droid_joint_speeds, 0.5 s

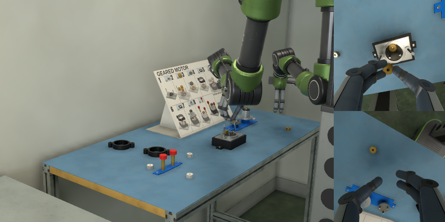R joints 38 -12 117 -13 -68 -161, 353 -463 113, -1 1 -100, -55 84 1, 27, tips 0 -23 146, 12 21 147, -12 21 146. L joints -44 18 83 34 -85 118, 413 -187 120, -1 4 -100, -32 -95 -4, 10, tips 0 14 145, 12 -13 146, -12 -13 145. Torso joints 768. Base. Camera -541 1368 646, 61 -74 -27, -77 -64 1

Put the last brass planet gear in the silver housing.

[0.29, 0.11, -0.34, 0.06, 0.27, -0.07, 0.79, 0.000, 0.000, 0.000, 0.000, 0.000, 0.000, 0.000, 0.000, 0.000, 0.00, 0.00, 0.00, 0.00, 0.00, 0.00, 1.00, 0.000, 0.000, 0.000, 0.000, 0.000, 0.000, 0.000, 0.000, 0.000, 0.000, 0.000, 0.000, 0.000]
